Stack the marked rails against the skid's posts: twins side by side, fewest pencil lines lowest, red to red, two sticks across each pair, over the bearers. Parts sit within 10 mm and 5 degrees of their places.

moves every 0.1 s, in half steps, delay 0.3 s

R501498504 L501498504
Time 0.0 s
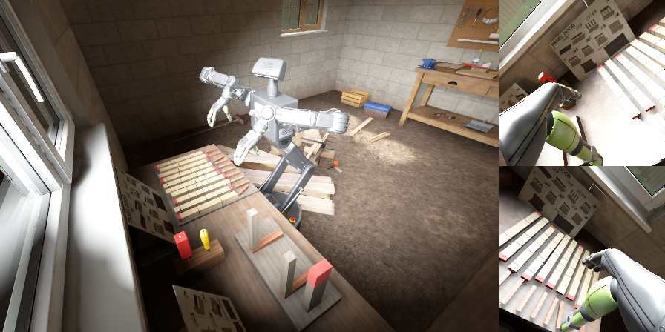C536 R454638551500600500415500448096t515488623i521606624m504606625r487607622l472604602e430594626 L491647471499600500585501552096t515512623i521394624m504394625r487393622l472396602e588608473

hold
Ri501500500r500489501l500498501
Ri502500500m501500500r500458494l502476507
Rm502500500r502436467l506446496
Rm502500500r503448447l507438468
Ri501500500r502476454l504461454
Rr501496475l502487462
Rr500500493l500501483
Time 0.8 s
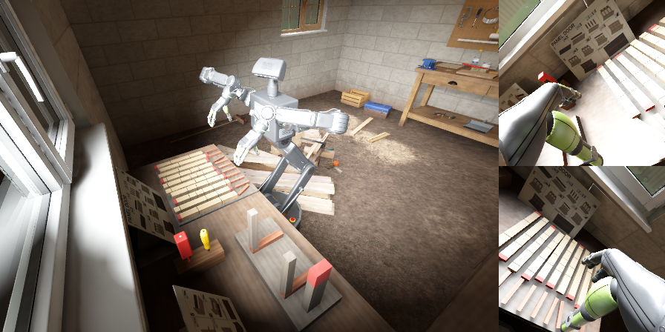C536 R454638551500600500415500448096t515488623i523605624m505606625r488564615l474579609e430594626 L491647471499600500585501552096t515512623i521394624m504394625r487393622l472396602e588608473

hold
Rr500500498l501500498
R503502503500500496500
R508506503500500489500
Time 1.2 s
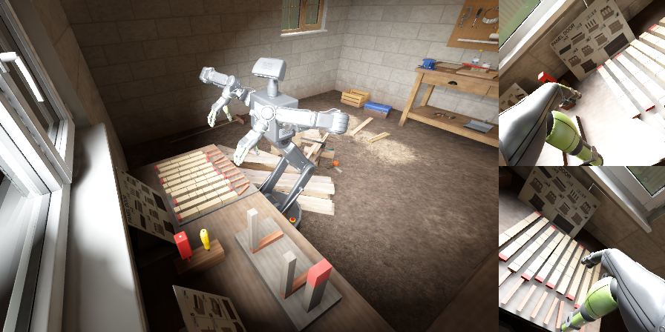C536 R454638551500600500415500448096t515488623i524605624m506606625r490540568l478539562e430594626 L491647471499600500585501552096t515512623i521394624m504394625r487393622l472396602e588608473

R513510501500498483500
R520514501500498477500
R527518503501498470500
R533518502501498463500e487524505
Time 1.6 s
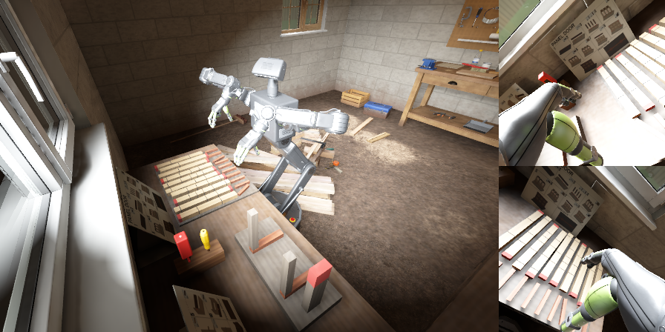C536 R456640550507600500415506447096t515488623i524605624m506606625r490540566l479539560e429596626 L491647471499600500585501552096t515512623i521394624m504394625r487393622l472396602e588608473

R539516500501498457500e486528508
R543512501499500451500e483536506
R549506500498502443500e480544510
R551496498497502437500e481548512
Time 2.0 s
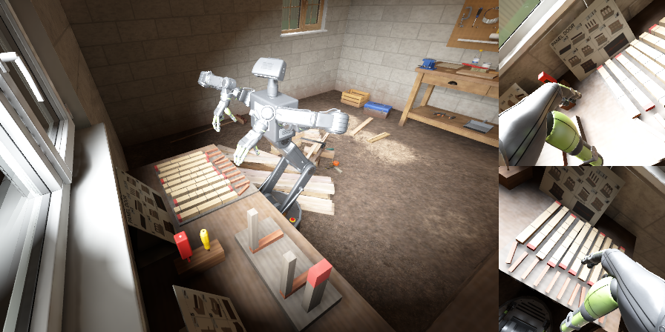C536 R462643550529596501420525446096t515488623i524605624m506606625r490540566l479539560e426600627 L491647471499600500585500552096t515512623i521394624m504394625r487393622l472396602e588608473

R550486496497504430500e481556512
R545472494496508427500e482560513
R537458490495510420500e483562517
R525444486493514415500e485566523
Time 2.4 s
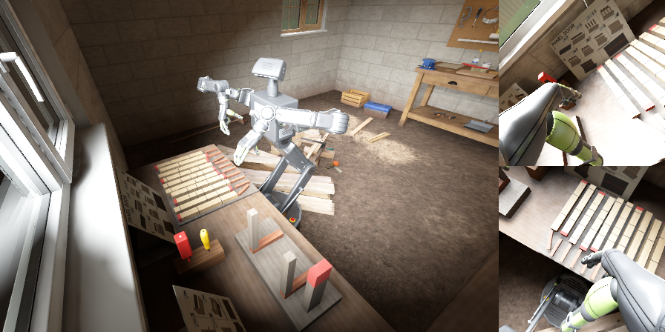C536 R474643549567574500437557446096t515488623i524605624m506606625r490540566l479539560e422609629 L491647471499600500585500552096t515512623i521394624m504394625r487393622l472396602e588608473

R504430483494520410500e488570526
R480422480495524408500e492570531
R451418478494528406500e497572531
R420420475495532403500e500578534
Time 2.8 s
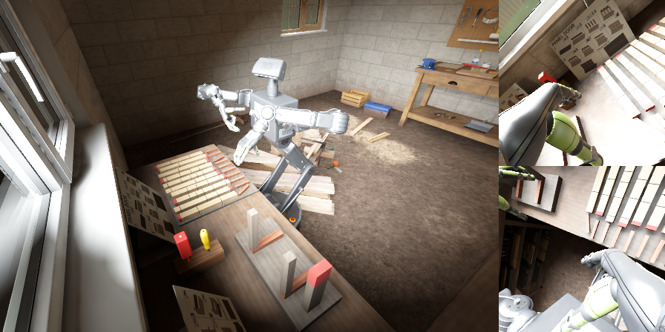C536 R482631546597522491476582448096t515488623i524605624m506606625r490540566l479539560e419622633 L491647471499600500585501552096t515512623i521394624m504394625r487393622l472396602e588608473

R384430478498538400500e506576538
R352450482502542399500e511576541
R322476488504546398500e516570547
R299508500508548396500e520568548
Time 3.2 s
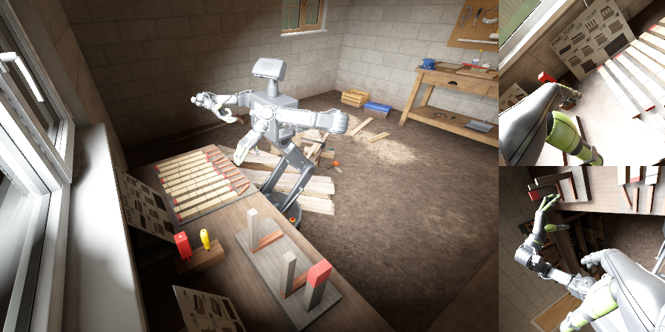C536 R469611539583454470525580445096t515488623i524605624m506606625r490540566l479539560e418638639 L491647471499600500585501552096t515512623i521394624m504394625r487393622l472396602e588608473

R288538510510550398500e523562545 L501496502
R284568516513552399500e522552536
R295586512517552404500e516538520
R318594501522550412500e507524495
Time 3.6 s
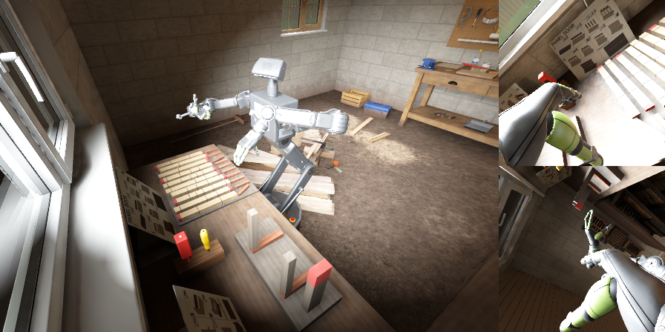C536 R419609537505415447557546432096t515488623i524605624m506606625r490540566l479539560e422655651 L491647471499600500585501552096t515512623i521394624m504394625r487393622l472396602e588608473

R351596486525544420500e499514475
R388596474530536427500
R421602468535526429500e489500455
R451604472536518433500e489496453
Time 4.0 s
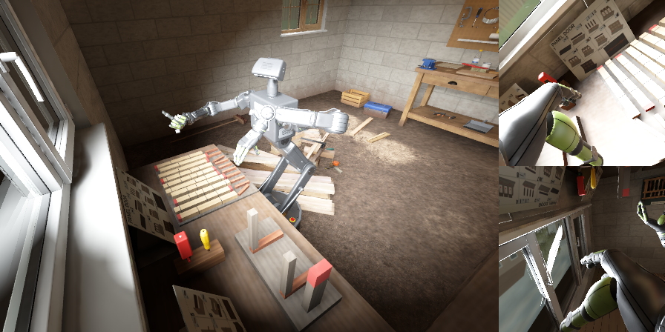C536 R380627537442439446553522418096t515488623i524605624m506606625r490540566l479539560e424660653 L491647471499600500585501552096t515512623i521394624m504394625r487393622l472396602e588608473

R480606476539512434500e491494454
R501602480540506436500e491488454 L501496504
R516596492542502435500e489476459
R524584506542502435500e486462464
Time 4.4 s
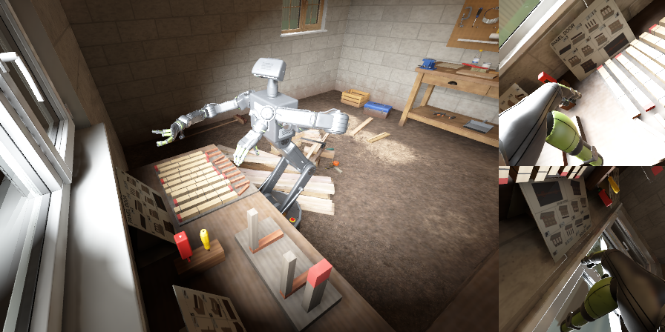C536 R363652531414492450548518414096t515488623i524605624m506606625r490540566l479539560e422661645 L491647471499600500585500552096t515512623i521394624m504394625r487393622l472396602e588608473

R526564524540504436500e487452471
R523542538536506437500e490446478
R519520550532510443500e491440486
R517502556529514448500e491436488
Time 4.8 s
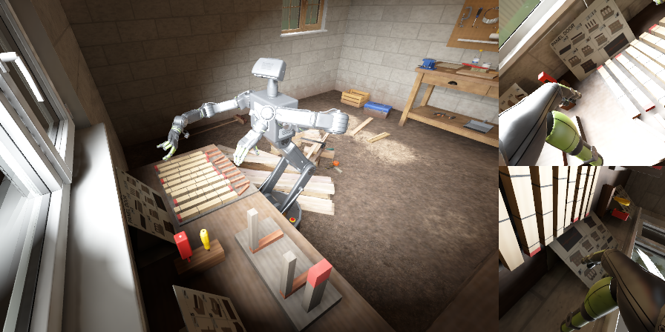C536 R366675530423548458555519419096t515488623i524605624m506606625r490540566l479539560e420656637 L491647471499600500585500552096t515512623i521394624m504394625r487393622l472396602e588608473

R516488558527514453500e495438491
R518478557522514455500e495446493
R518470553519512459500e500454496 Le498496501
R520470548515510462500e503464497
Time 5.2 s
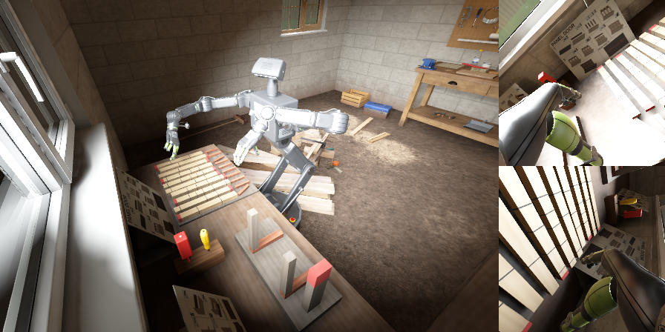C536 R371680541448583479556515419096t515488623i524605624m506606625r490540566l479539560e418643633 L491647471499600500585500552096t515512623i521394624m504394625r487393622l472396602e588608473

R524472540512508465500e503470497
R524476534510506470500e500480496
R523476528507504474500e500484496
R522480524504502477500e502482499
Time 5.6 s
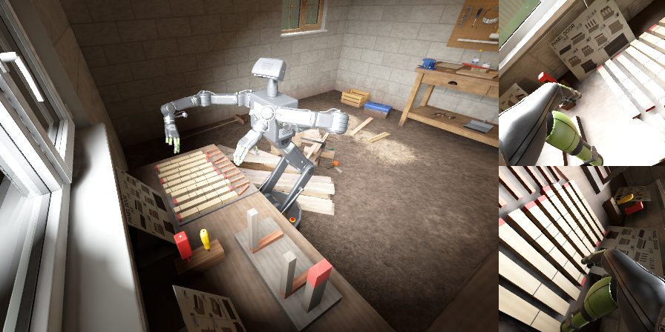C536 R377675552474596494553509416096t515488623i524605624m506606625r490540566l479539560e418633633 L491647471499600500585501552096t515512623i521394624m504394625r487393622l472396602e588608473

R519484521503500480500
R515484516502500484500
R511488511500500489500
R507492508500500494500
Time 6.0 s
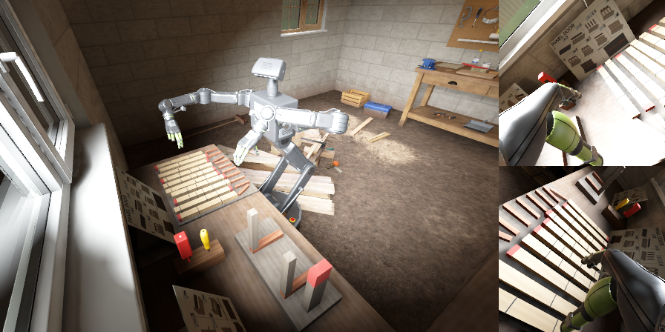C536 R382671558492600499553503415096t515488623i524605624m506606625r490540566l479539560e418629633 L491647471499600500585500552096t515512623i521394624m504394625r487393622l472396602e588608473

hold
hold
hold
hold
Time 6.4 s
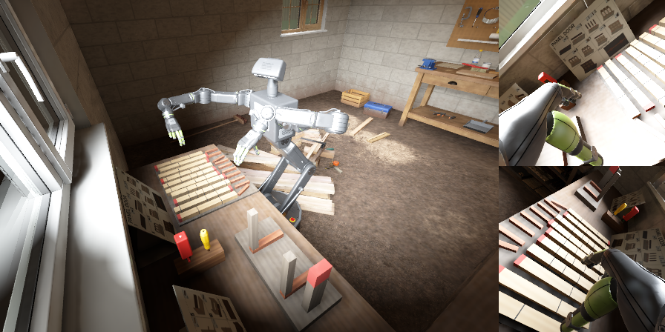C536 R384669560500600500553500415096t515488623i524605624m506606625r490540566l479539560e418628633 L491647471499600500585501552096t515512623i521394624m504394625r487393622l472396602e588608473

R503498503
R504496505
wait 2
R503502501t500501500i500499500m500499500 L503496501
R503524501t500512501i500485501m500488500 L510486492500494500500
R501552502i500485501e498518501 L519476482500488500500
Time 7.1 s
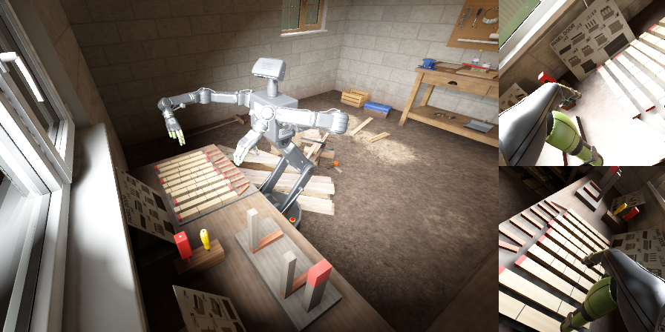C536 R384669560500600500553500415096t515488623i524605624m506606625r490540566l479539560e418628634 L491647471499600500585501552096t515512623i521394624m504394625r487393622l472396602e588608473

R501580504t500514501i500487500m500488500 L526464473500482500500
R501598504t500511500i500489500m500488500 L531456464499476498500
R501600504500500500500t500512500i500488500m500488500 L531454464499476498500
R503590501t500513500i500488500m500488500 L528458468497478499500
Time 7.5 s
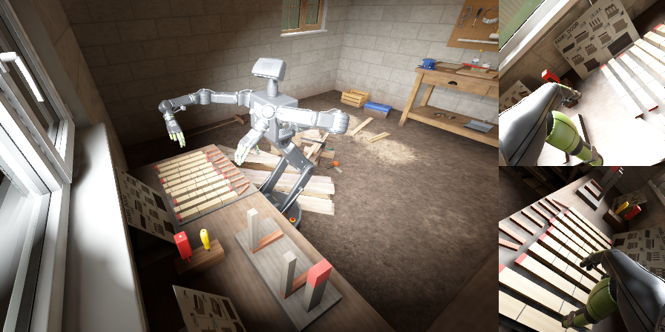C536 R384675560500600500553500415083t515497624i524593626m506597625r490540566l479539560e418630634 L493644469499600500583501556096t515512623i521394624m504394625r487393622l472396602e589609474

R503566501500500500500t500512500i500494500m500488500e500528489 L523468476497484499500
R501540502t500509500i500495500m500495500 L516480485500490500500
R501518502t500502500i500496500m500495500 L509490495
Rt500502500m500497500
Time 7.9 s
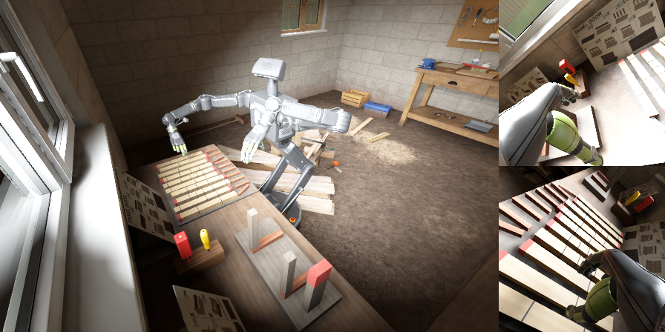C536 R384696560500600500553500415056t515511624i524579625m506583625r490540566l479539560e418641634 L499636461500600500573500569096t515512623i521394624m504394625r487393622l472396602e591608475

Rt500505499i500497499m500495499r500501499l500500499
Rt500502500i500499500m500498500r500501500
Rt500507499i500496500m500496499r500500499
Rt500499500i500501500m500501500r500500501
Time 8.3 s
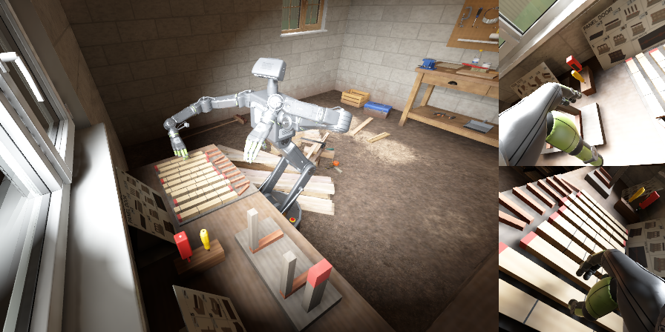C536 R385702560500600500553500415042t515518624i524574625m506576625r490540566l479539560e418643633 L501633459500600501569500572096t515512623i521394624m504394625r487393622l472396602e592608476

Ri500501500 L501496504
Rl500500501 L501494504
hold
hold
